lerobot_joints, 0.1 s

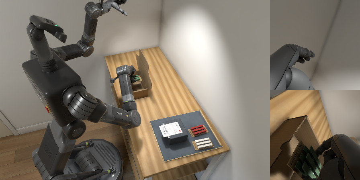R joints 39 12 -50 104 17 -74 -18, 502 13 110, 49 -23 -84, 42 91 0, 28, tips 15 17 124, 16 75 125, 6 45 62, -10 43 56, -22 42 51. L joints 69 14 -19 110 4 -94 80, 584 168 550, 79 -45 -43, -60 -73 -34, 96, tips 15 12 123, 21 -106 124, 4 -106 125, -13 -107 122, -28 -104 102. Torso joints 349. Base. Camera -166 -770 1048, 46 52 -72, 74 -67 -1
{"right_j1.pos": 38.5, "right_j2.pos": 12.3, "right_j3.pos": -50.1, "right_j4.pos": 103.6, "right_j5.pos": 16.7, "right_j6.pos": -73.7, "right_j7.pos": -18.5, "right_grip.pos": 29, "right_thumb_x.pos": 15.0, "right_thumb_y.pos": 17.0, "right_thumb_z.pos": 123.9, "right_index_x.pos": 15.9, "right_index_y.pos": 75.0, "right_index_z.pos": 125.3, "right_middle_x.pos": 6.2, "right_middle_y.pos": 44.9, "right_middle_z.pos": 62.3, "right_ring_x.pos": -10.5, "right_ring_y.pos": 43.0, "right_ring_z.pos": 55.6, "right_little_x.pos": -22.1, "right_little_y.pos": 42.0, "right_little_z.pos": 50.9, "left_j1.pos": 68.7, "left_j2.pos": 14.1, "left_j3.pos": -18.7, "left_j4.pos": 109.8, "left_j5.pos": 4.1, "left_j6.pos": -93.6, "left_j7.pos": 80.1, "left_grip.pos": 100, "left_thumb_x.pos": 15.1, "left_thumb_y.pos": 12.0, "left_thumb_z.pos": 123.1, "left_index_x.pos": 21.1, "left_index_y.pos": -105.6, "left_index_z.pos": 124.2, "left_middle_x.pos": 4.0, "left_middle_y.pos": -106.2, "left_middle_z.pos": 125.3, "left_ring_x.pos": -12.6, "left_ring_y.pos": -106.9, "left_ring_z.pos": 121.5, "left_little_x.pos": -28.1, "left_little_y.pos": -104.4, "left_little_z.pos": 102.2, "t1.pos": 348.9, "forward.pos": 0.0, "left.pos": 0.0, "turn_left.pos": 0.0}

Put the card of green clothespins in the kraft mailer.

{"right_j1.pos": 36.2, "right_j2.pos": 13.1, "right_j3.pos": -50.8, "right_j4.pos": 99.7, "right_j5.pos": 15.6, "right_j6.pos": -67.9, "right_j7.pos": -19.2, "right_grip.pos": 13, "right_thumb_x.pos": 16.1, "right_thumb_y.pos": 34.7, "right_thumb_z.pos": 120.9, "right_index_x.pos": 17.1, "right_index_y.pos": 58.4, "right_index_z.pos": 121.2, "right_middle_x.pos": 6.2, "right_middle_y.pos": 44.9, "right_middle_z.pos": 62.3, "right_ring_x.pos": -10.7, "right_ring_y.pos": 43.4, "right_ring_z.pos": 55.3, "right_little_x.pos": -21.5, "right_little_y.pos": 41.3, "right_little_z.pos": 51.1, "left_j1.pos": 68.7, "left_j2.pos": 14.0, "left_j3.pos": -18.7, "left_j4.pos": 109.8, "left_j5.pos": 4.1, "left_j6.pos": -93.6, "left_j7.pos": 80.1, "left_grip.pos": 100, "left_thumb_x.pos": 15.0, "left_thumb_y.pos": 11.9, "left_thumb_z.pos": 123.1, "left_index_x.pos": 21.1, "left_index_y.pos": -105.6, "left_index_z.pos": 124.2, "left_middle_x.pos": 4.0, "left_middle_y.pos": -106.2, "left_middle_z.pos": 125.3, "left_ring_x.pos": -12.6, "left_ring_y.pos": -106.9, "left_ring_z.pos": 121.5, "left_little_x.pos": -28.1, "left_little_y.pos": -104.4, "left_little_z.pos": 102.2, "t1.pos": 348.8, "forward.pos": 0.1, "left.pos": -0.1, "turn_left.pos": 0.0}
